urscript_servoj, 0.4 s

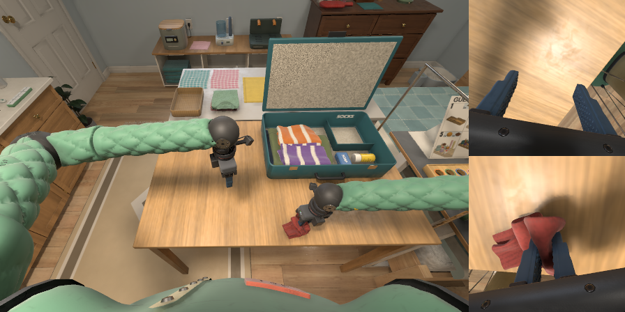R joints 63 64 -114 129 -130 57 -115, 408 -283 828, -3 13 -99, 20 -97 -14, 14. L joints 60 36 -83 128 64 -96 15, 507 15 1022, 0 0 -100, -96 -27 0, 71. Torso joints 866. Base. Head 0 52. Camera 120 -21 1620, 62 1 -79, 0 -100 -1
servoj([1.1075, 1.1252, -1.9956, 2.2487, -2.2631, 0.9883, -2.0137]) # right
rq_move(222) # right
servoj([1.0465, 0.6208, -1.4440, 2.2325, 1.1244, -1.6712, 0.2602]) # left
rq_move(91) # left
set_torso([0.866])
set_base([0.000, 0.000, 0.0000])
set_head([-0.0011, 0.9083])

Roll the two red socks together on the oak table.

servoj([1.1213, 1.0531, -2.0071, 2.2874, -2.3540, 1.2129, -1.8879]) # right
rq_move(233) # right
